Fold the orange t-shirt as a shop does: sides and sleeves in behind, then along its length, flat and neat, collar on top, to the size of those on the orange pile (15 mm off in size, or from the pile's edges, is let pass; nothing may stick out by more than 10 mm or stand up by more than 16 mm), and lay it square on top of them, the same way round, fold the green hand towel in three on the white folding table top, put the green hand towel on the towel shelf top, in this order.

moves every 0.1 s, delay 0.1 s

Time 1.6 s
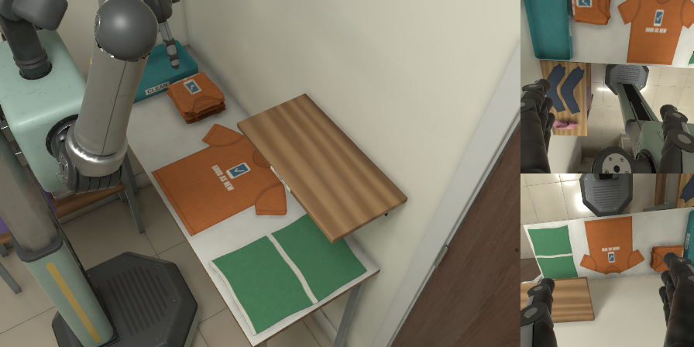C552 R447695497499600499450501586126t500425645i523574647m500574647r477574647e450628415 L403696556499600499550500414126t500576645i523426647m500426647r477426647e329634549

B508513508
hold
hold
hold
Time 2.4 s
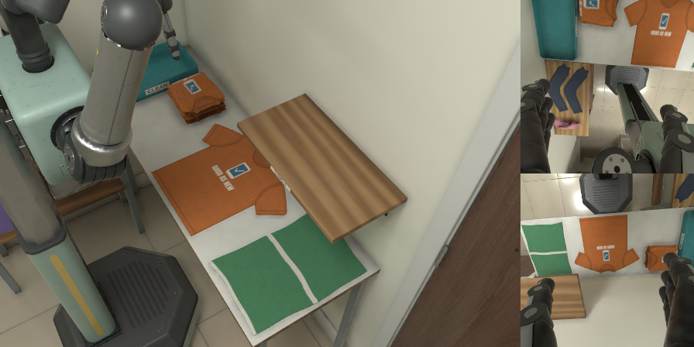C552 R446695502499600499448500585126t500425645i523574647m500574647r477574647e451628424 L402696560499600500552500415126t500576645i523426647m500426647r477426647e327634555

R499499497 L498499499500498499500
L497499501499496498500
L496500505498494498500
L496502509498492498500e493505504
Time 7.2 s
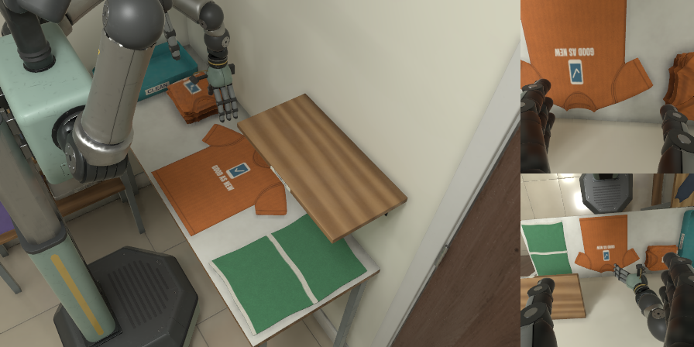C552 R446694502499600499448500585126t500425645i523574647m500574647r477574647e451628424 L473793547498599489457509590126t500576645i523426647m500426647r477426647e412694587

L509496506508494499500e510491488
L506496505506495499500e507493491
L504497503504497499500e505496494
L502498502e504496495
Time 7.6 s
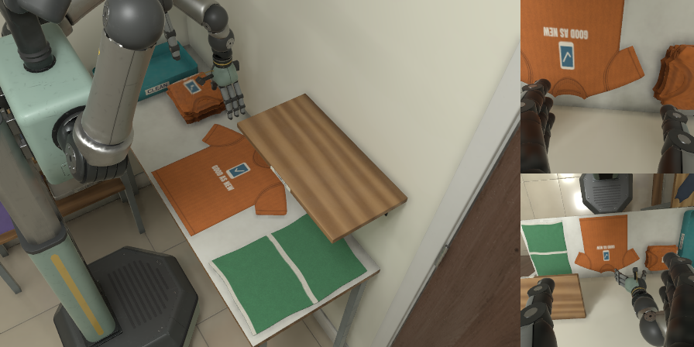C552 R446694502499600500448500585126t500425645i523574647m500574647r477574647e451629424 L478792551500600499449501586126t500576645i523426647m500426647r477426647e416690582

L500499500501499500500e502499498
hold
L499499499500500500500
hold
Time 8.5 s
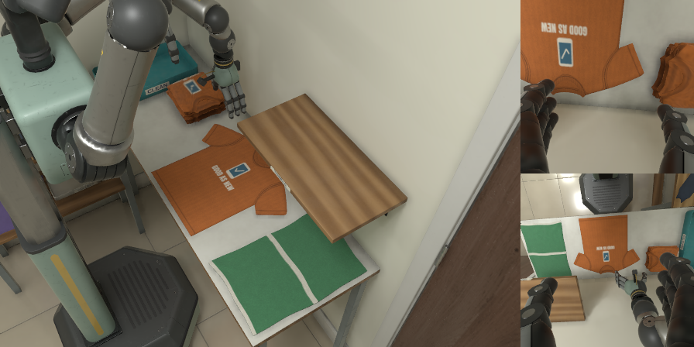C552 R445699502499600499448500585121t500430645i523568647m500568647r477568647e454630424 L478793551500600500448500586121t500571645i523432647m500432647r477432647e418690580

R495536501t500508500i500490500m500490500r500490500 L504508499t500492500i500510500m500510500r500510500
R494537501t500507499i500489499m500489499r500489499 L504508499t500493500i500511500m500511500r500510500
R493539501t500506499i500489499m500489499r500489499e519514512 L504507499t500494500i500511500m500511500r500511500
R493541501t500506500i500489500m500489500r500489500e517514514 L504508499t500494500i500511500m500511500r500511500
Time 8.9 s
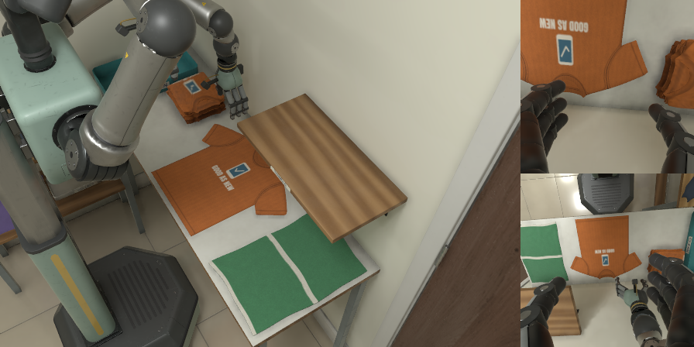C552 R444715503499600499448500585098t500440646i523555647m500555647r477555647e464636428 L481796551500600500448500586098t500560646i523444647m500444647r477444647e420692579

R494542502t500507499i500489500m500489500r500489500e517515518 L505509499t500493500i500511500m500511500r500511500
R494543502t500508499i500489500m500489500r500489500e516516521 L505509499t500492499i500511500m500511500r500511500
R494545502t500509500i500495500m500495500r500495500e515517522 L506509499t500491499i500510500m500510500r500510500
R493546502t500510500i500495500m500495500r500495500 L506509499t500490500i500505500m500505500r500505500
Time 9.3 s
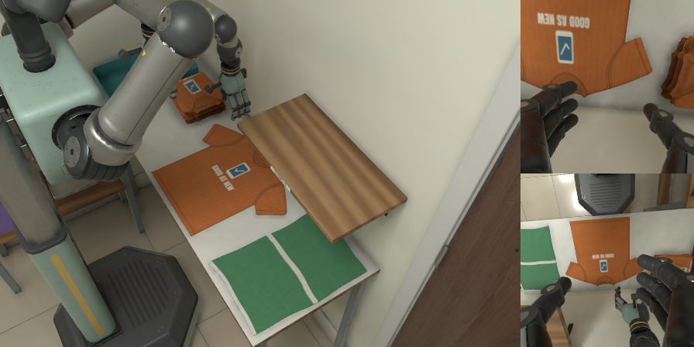C552 R441734504499600499448500585077t500447645i523542646m500542646r477542646e471642435 L483800551500600500449500586078t500553646i523458647m500458647r477458647e422695577

R493546501501500499500t500510500i500496500m500496500r500496500 L505509499t500490500i500503500m500503500r500504500
R493545501t500510500 L505509499t500490500
R493547502t500504500i500496500m500496500r500496500e508522529 L505510499t500497499i500504499m500504499r500504499
R493547502t500501500i500499500m500499500r500499500e506523529 L506510499i500501500m500501500r500501500
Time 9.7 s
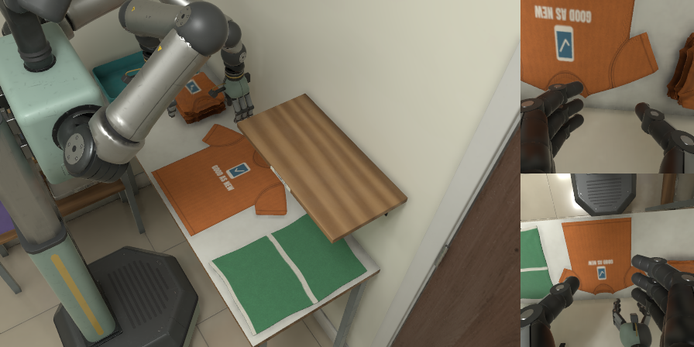C552 R439754505500600500448500585061t500458645i523537646m500537646r477537646e476650447 L486805550500600500448500586061t500542645i523463647m500463647r477464647e424698575

R494545502t500502500e506525528 L506509499t500498500
R494545501t500507500i500497500m500497500r500497500e506528529 L505509499t500495500i500501500m500501500r500501500
R494545501t500515498i500493499m500493499r500493499e504529528 L505509499t500487499i500506499m500506499r500506499
R493544502t500501500i500501500m500501500r500501500e502530527 L505509499t500498500i500499500m500499500r500499500
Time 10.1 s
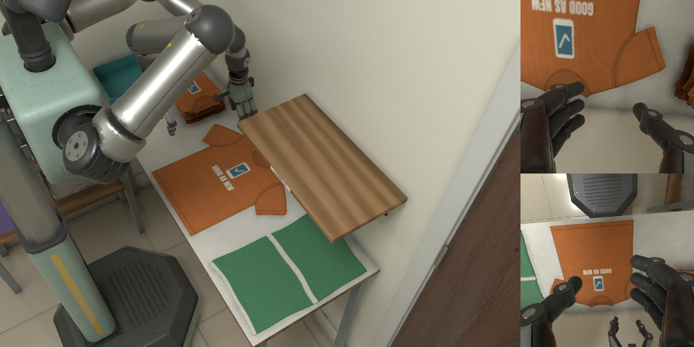C552 R436775506500600499448500585056t500461645i523535646m500535646r477535646e478661460 L489809550500600500448500586057t500540645i523465647m500465647r477465647e427702572

R494542502e501531525 L505508499i500498500m500498500
R494542501e501531523 L505508499
R494540501t500497500e500531520 L505508498
R494538501e499530518 L505508499
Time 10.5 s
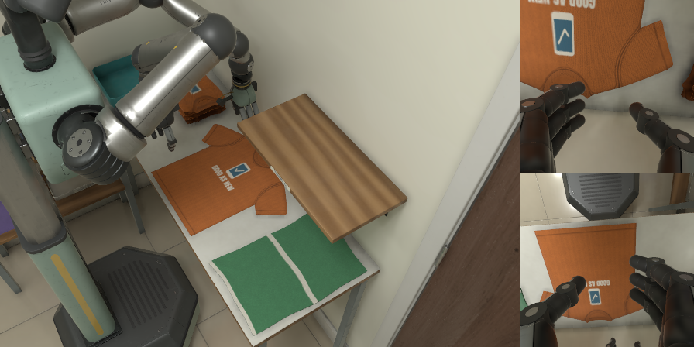C552 R433794507500600500448500585054t500464645i523535646m500535646r477535646e479674472 L492813550500600500448500586054t500536645i523465646m500465646r477465647e429705569

R495535501e499528515 L504507499
R495534501 L503506499
R495532501e503536509 L503506499
R496528501e509542502 L503505499
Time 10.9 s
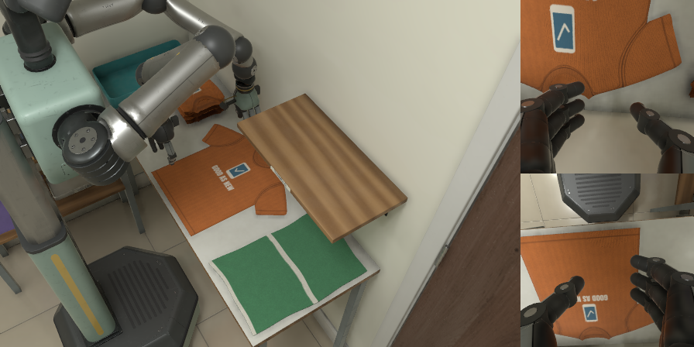C552 R431811508500600500448500585056t500463645i523536646m500536646r477536646e477687480 L494817550500600500448500586055t500537645i523465646m500465646r477464647e431708566

R498517500e507529499 L502503499
Re504511498
hold
hold
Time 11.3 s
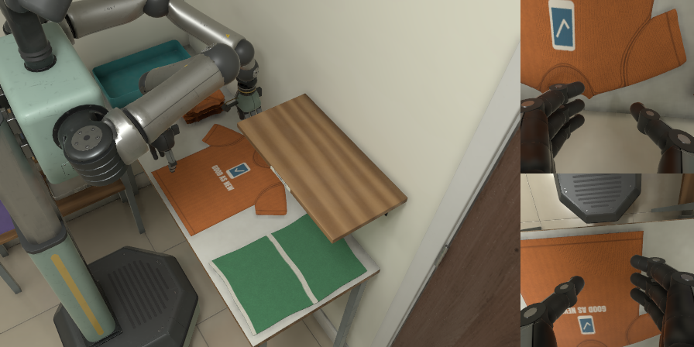C552 R430819509500600500448500585056t500463645i523536646m500536646r477536646e480699481 L495819550500600500448500586055t500537645i523465646m500465646r477464647e432709565

L499499499
R499499499500501500500
hold
L499498498
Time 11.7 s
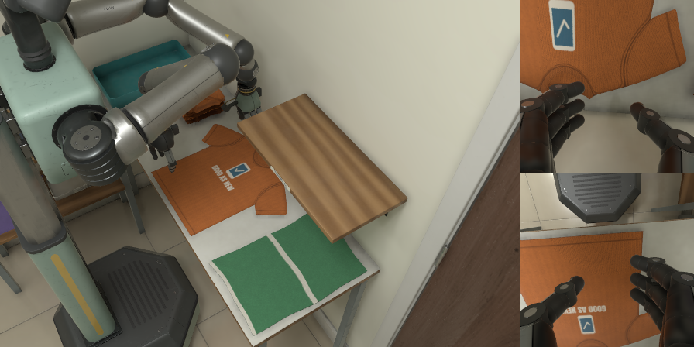C552 R430819509500600500449500586056t500463645i523536646m500536646r477536646e480699481 L495819550500600500448500586055t500537645i523465646m500465646r477464647e432709565

hold
hold
hold
R499505499t500501500i500499500m500499500r500499500 L499505499t500499500r500501500
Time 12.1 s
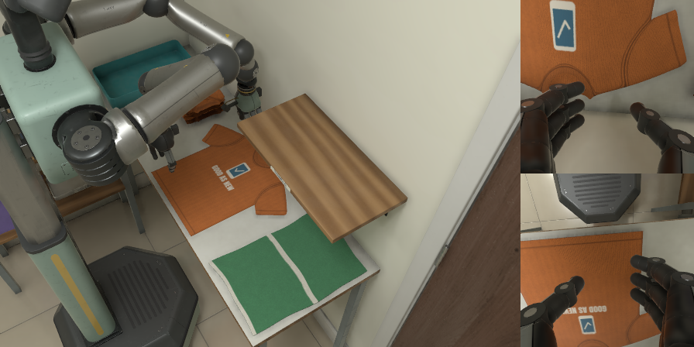C552 R430819509500600500449500586056t500463645i523536646m500536646r477536646e480699480 L495819550500600500448500586055t500537645i523465646m500465646r477464647e432709565

R498512499t500505500i500498500m500498500r500498500 L499512499500501499500t500495500i500502500m500502500r500503500
R496518499501500500500t500502500i500499500m500499500r500499500e502522500 L499518498t500499500i500501500m500501500r500501500
R496521499t500506499i500497500m500497500r500497500e506531497 L499521499
R495524498501500501500t500499500i500499500m500499500r500499500 L499524498499500500500
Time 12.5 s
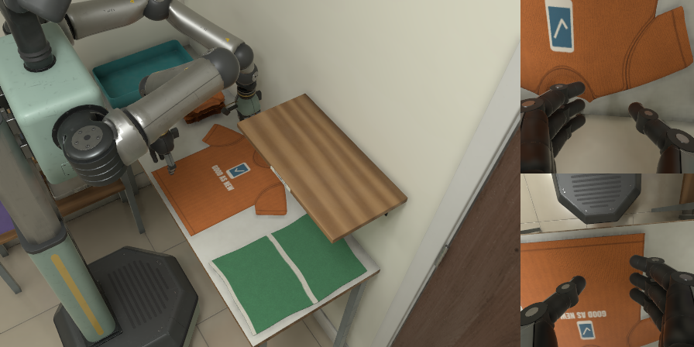C552 R429824509500600500449500586052t500465645i523535646m500535646r477535646e480704481 L495823549501600499449501586052t500535645i523465646m500465646r477466647e432713565

R495526498e503530496 L500524498499499499500
R495526498i500501500m500501500r500501500e502532495 L498525498499500499500
R496522499501500500500e502527494 L499522499
R496518499e500521496 L499518499500500499500
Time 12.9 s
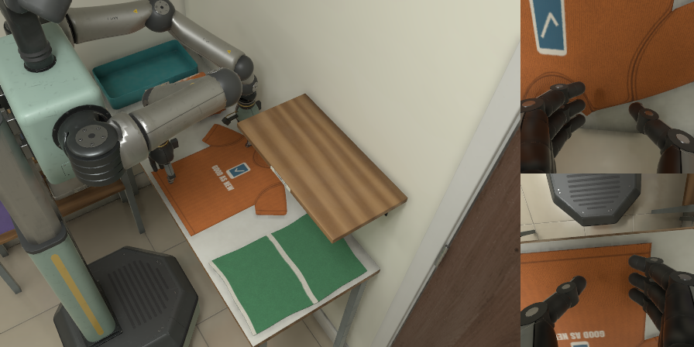C552 R427835508499600501449498586052t500465645i523534646m500534646r477534646e481718480 L495834549501600498449502586053t500536645i523465646m500465646r477466647e433721562

R497514498e500517496 L499514498
R498507499e501509497 L498507498
Re501504498 L498501499
hold
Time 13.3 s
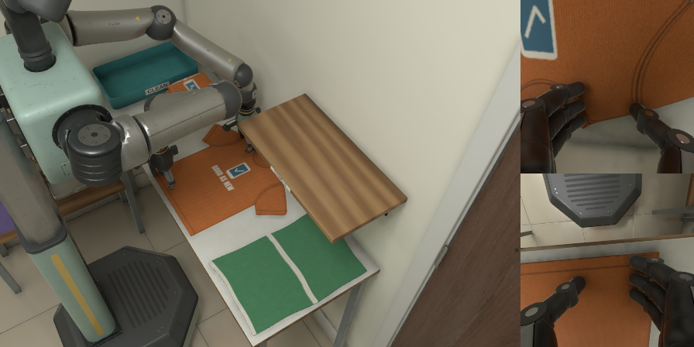C552 R426841508499600502449498586052t500464645i523534646m500534646r477534646e480725478 L495841548502600498449503586053t500536645i523465646m500465646r477466647e433725560

hold
hold
hold
R499499499
hold
R499499499
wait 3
R500500499 L499500499
R499501499 L499501499
